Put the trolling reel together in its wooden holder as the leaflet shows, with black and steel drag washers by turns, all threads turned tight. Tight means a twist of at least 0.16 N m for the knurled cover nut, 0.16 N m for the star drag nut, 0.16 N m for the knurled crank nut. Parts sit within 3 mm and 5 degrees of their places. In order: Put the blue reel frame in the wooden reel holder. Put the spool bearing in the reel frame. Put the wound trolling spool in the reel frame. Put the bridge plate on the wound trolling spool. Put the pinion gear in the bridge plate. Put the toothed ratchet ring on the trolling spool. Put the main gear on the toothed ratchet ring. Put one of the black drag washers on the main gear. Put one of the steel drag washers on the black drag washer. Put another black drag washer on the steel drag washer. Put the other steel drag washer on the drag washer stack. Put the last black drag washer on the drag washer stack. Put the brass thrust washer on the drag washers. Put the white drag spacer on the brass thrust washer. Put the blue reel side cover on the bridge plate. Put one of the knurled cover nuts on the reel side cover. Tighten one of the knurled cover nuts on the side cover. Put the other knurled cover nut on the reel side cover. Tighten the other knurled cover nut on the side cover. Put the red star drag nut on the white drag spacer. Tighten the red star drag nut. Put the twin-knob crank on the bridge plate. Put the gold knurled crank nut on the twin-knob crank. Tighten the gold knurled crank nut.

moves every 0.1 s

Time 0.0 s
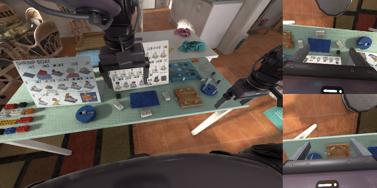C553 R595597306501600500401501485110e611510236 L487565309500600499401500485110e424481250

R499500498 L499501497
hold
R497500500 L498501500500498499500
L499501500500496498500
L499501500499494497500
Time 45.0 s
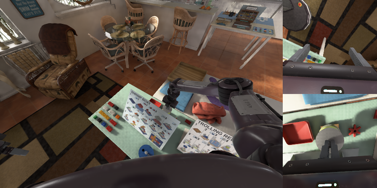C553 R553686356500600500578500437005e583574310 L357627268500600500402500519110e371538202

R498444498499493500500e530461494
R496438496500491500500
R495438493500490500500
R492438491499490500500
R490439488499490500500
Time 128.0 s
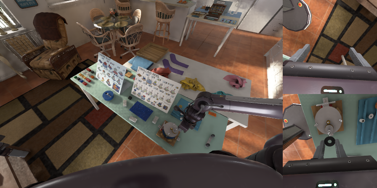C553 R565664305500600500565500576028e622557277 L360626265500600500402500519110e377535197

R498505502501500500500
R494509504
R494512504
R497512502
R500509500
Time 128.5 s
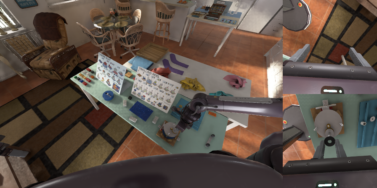C553 R563669307500600500565500576028e620559281 L360626265500600500402500519110e377535197

R501505499
R501504499
R500504499
R500504499
R501504499
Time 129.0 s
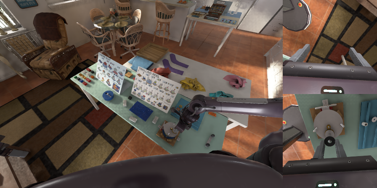C553 R562672307500600501565500576028e619560282 L360626265500600500402500519110e376535197

R501504499
R501504500
hold
hold
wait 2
R501500499
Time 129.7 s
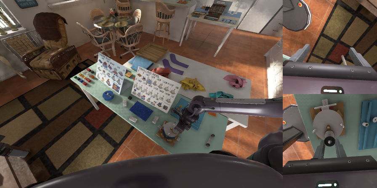C553 R563674307500600501565500576028e619561282 L360626265500600500402500519110e377535197

R501502499
R501503499
R500503499
hold
hold
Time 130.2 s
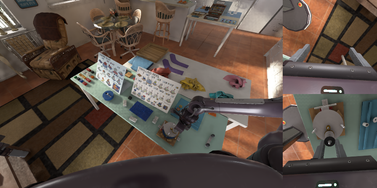C553 R563674307500600501565500576028e618561283 L360626266500600500402500519110e376535197

R500500498
R500498498
hold
R501500499
R501502499
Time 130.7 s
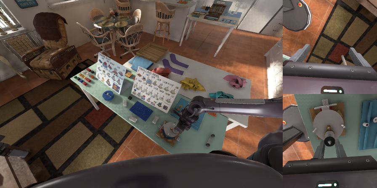C553 R562674307500600501565500576028e619561282 L360626265500600500402500519110e377535197

R501503499
R501502499
hold
hold
R501510499
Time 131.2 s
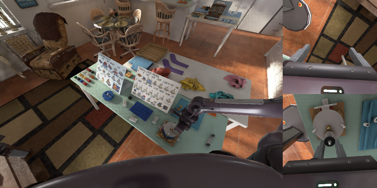C553 R562676307500600501565500576028e618561283 L360626265500600500402500519110e377535197

R501520499
R501523499
R501522499
R501516499
R500508499500500500511e495501507
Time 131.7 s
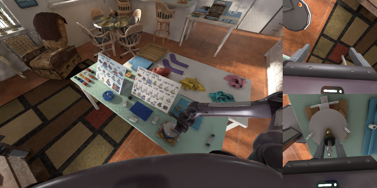C553 R562686307500600500565500576028e615566286 L360626265500600500402500519110e377535197

R501503499e497499505
hold
hold
hold
hold
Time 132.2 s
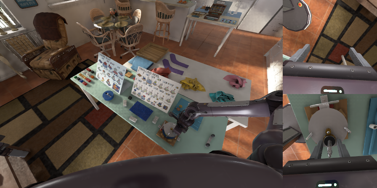C553 R563687307500600500565500576039e614566287 L360626265500600500402500519110e377535197

hold
hold
hold
hold
R500486500
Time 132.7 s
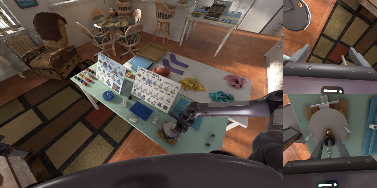C553 R563686307500600500565500576039e614566287 L360626265500600500402500519110e377535197

R500471500
R501461499
R503459498500501500505
R511465502500503500500
R521476507500506500500
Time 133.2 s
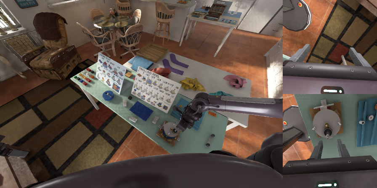C553 R565667308500600501567499574039e621558280 L360626265500600500402500519110e377535197

R533495515500509500500
R542512522500511500500
R545527526499512500500
R543537528500512500500
R540542527500512500500e488512520
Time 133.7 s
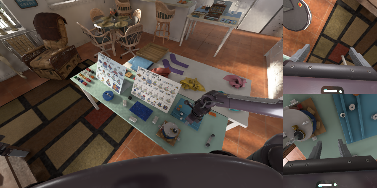C553 R587679321500600500582500558044e622559277 L360626266500600500402500519110e376535197

R537542525500512500500e485514523
R530533520501510500500
R522522513501507499500
R511510506
R503503501501501500500
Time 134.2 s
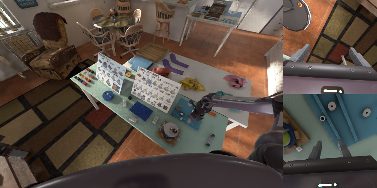C553 R598692329500600500589500546044e616565284 L360626265500600500402500519110e376535196

hold
hold
hold
hold
B503499500
B510494500
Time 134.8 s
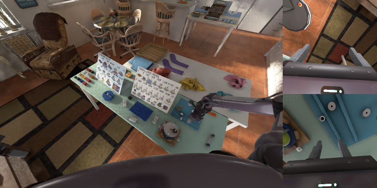C553 R599692330500600501589500546044e616565285 L360626265500600500402500519110e376535197

B520487500
B530481500
B539477500
B544474500
B547472500
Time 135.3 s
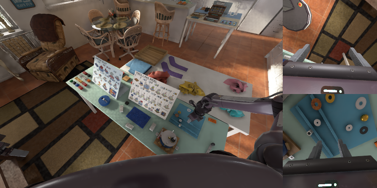C553 R599692330500600501589500546044e616565285 L360626266500600500402500519110e376536198

R500499499 B547472500
B544473500
B538477500
B530481500
B521487500
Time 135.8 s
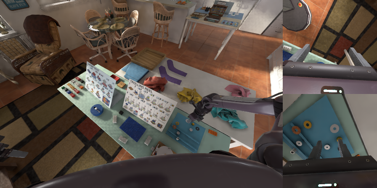C553 R598692328500600500589500546044e616565282 L360626264500600500402500519110e376535195

B511493500
hold
hold
hold
hold
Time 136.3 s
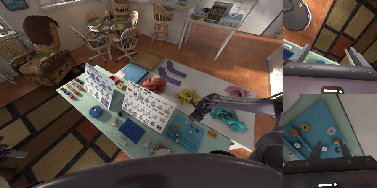C553 R599692330500600501589499546044e617565285 L360626265500600500402500519110e377535197

hold
hold
hold
hold
hold
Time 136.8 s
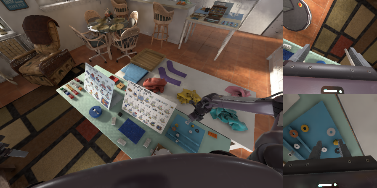C553 R599692329500600500589500546044e616565284 L360626265500600500402500519110e376535196

R500501499
R500514505500501500500
R500525511
R499522508
R500512503
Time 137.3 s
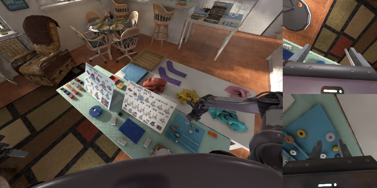C553 R598700333500600500589500545044e611571289 L360626265500600500402500519110e376535197

R501504499
hold
hold
R500500499
hold
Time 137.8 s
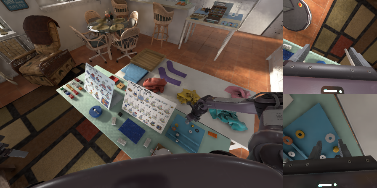C553 R598701333500600500589500545044e611571289 L360626265500600500402500519110e376535197

hold
hold
hold
hold
R501505499500501500500
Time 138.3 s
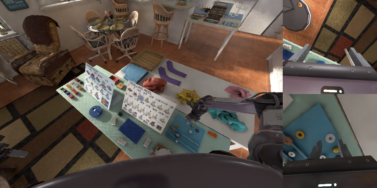C553 R598702333500600500589500545044e611571289 L360626265500600500402500519110e376535197

R501511499
R501514499
R501514499
R501513499
R501511499
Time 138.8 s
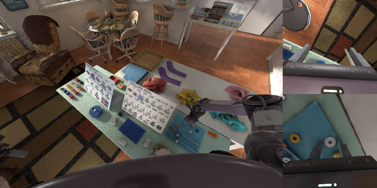C553 R599709332500600500590500545044e607577291 L360626265500600500402500519110e376535197

R501506499
hold
hold
R500500499500500501484
hold
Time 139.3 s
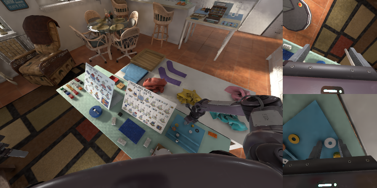C553 R599710333499600500589501545044e606578291 L360626265500600500402500519110e376535197

hold
hold
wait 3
R500500499500500500497
hold
hold
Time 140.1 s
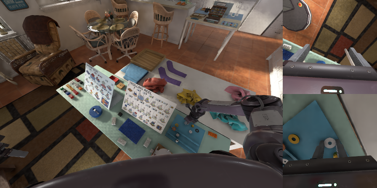C553 R599710333500600500589500545031e606578291 L360626265500600500402500519110e377535197

R501485499
R500468498
R496454491500496500500
R490449480500492500500
R480449472500489500500
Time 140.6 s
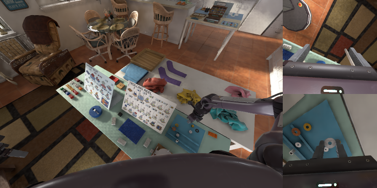C553 R596690327500600500586500552031e616565284 L360626265500600500402500519110e376535196

R470452467500487500500
R461456469500486500500
R455459473499485500500
R451463477499484500500
R451467481500484500500e494495512
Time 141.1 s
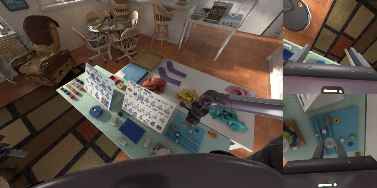C553 R573667312500600501568500573031e623557275 L360626266500600500402500519110e376535197

R460473484500487500500e494495514
R473480488499491500500
R486490492499495500500
hold
hold
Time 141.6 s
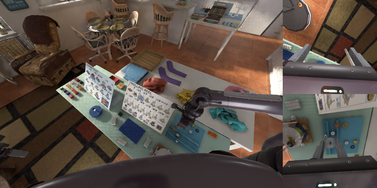C553 R562660308500600500559499581030e621556279 L360626265500600500402500519110e377535197

hold
hold
hold
B498503497
B492511489
B484523478
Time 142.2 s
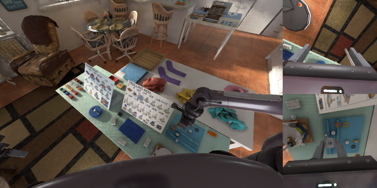C553 R562661308500600500559500581030e620556278 L360626265500600500402500519110e375535195

B476534468
B471542460
B468547455
B467550454
B468548456
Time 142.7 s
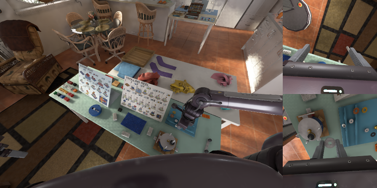C553 R562660308500600501559499581030e621556280 L360626265500600500402500519110e377535198

B471542460
B477533467
B484523477
B492511489
hold
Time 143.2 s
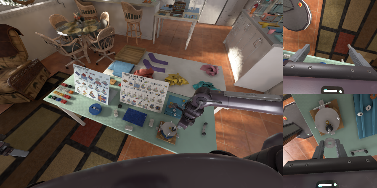C553 R564660309500600501559499581030e623556281 L361627266500600500402500519110e378536199

hold
hold
hold
hold
hold
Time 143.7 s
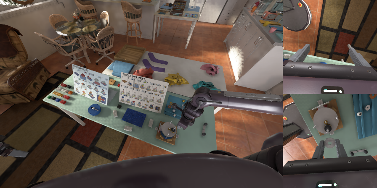C553 R562660308500600500559500581030e621556279 L360626265500600500402500519110e376535196

hold
hold
hold
R499504499500506500500
R497507498500511501500
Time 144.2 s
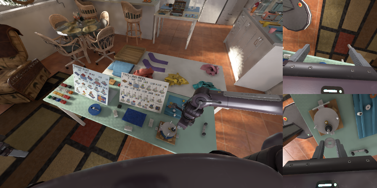C553 R562661308500600500562500579030e620556280 L360626265500600500402500519110e376535197

R498509498500508501500
R500508498500503500500
R501505499
L501499499
R501500499
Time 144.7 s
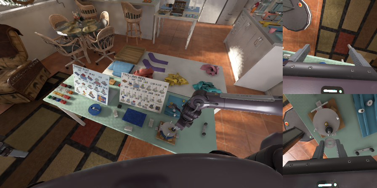C553 R561664308500600500567500574030e620558281 L360626265500600500402500519110e377535197

hold
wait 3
R501499498
hold
hold
hold
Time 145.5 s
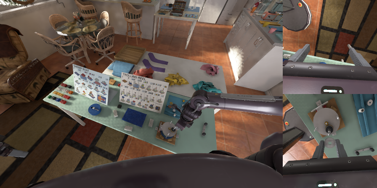C553 R562664308500600500567500574030e620557281 L360626265500600500402500519110e377535197

R497504503
R493509506
R494512505
R496512503
R499510501
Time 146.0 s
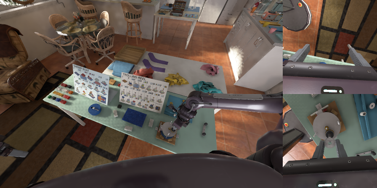C553 R559670310500600500567500574030e617560285 L360626265500600500402500519110e377535197

R501507499
R501505499
R501505499
R501506499
R501506499
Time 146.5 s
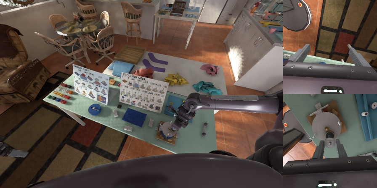C553 R559673310500600500567500574030e616561286 L360626265500600500402500519110e377535197

hold
R501501499501500500500
hold
hold
R501501499
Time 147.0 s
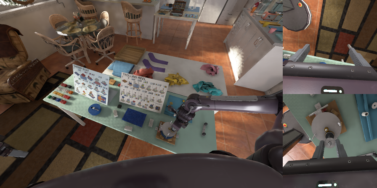C553 R559674310500600501567500574030e616562286 L360626265500600500402500519110e377535197

R500502500
R500502499
R501501499
hold
R501500499
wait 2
